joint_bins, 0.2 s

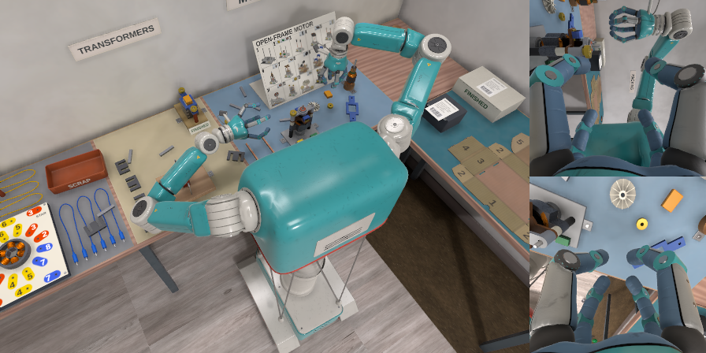R joints 92 81 -73 111 -73 91 -20, 427 -322 187, 0 1 -100, -34 -94 -1, 31, tips 0 -22 123, 22 0 123, 0 22 123, -22 0 123. L joints 40 46 -40 126 -77 25 8, 371 4 204, 8 -100 -1, 70 5 71, 76, tips 0 44 123, 45 0 123, 0 -45 123, -45 0 123. Torso joints 366. Base. Camera -368 390 1128, 47 -26 -84, -46 -89 1

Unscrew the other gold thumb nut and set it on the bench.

139 106 128 139 131 127 214 63 128 128 128 128 128 128 128 128 128 128 128 128 128 128 128 128 128 128 128 154 128 128 128 128 128 128 128 128 128 128 128 128 128 128 128 128
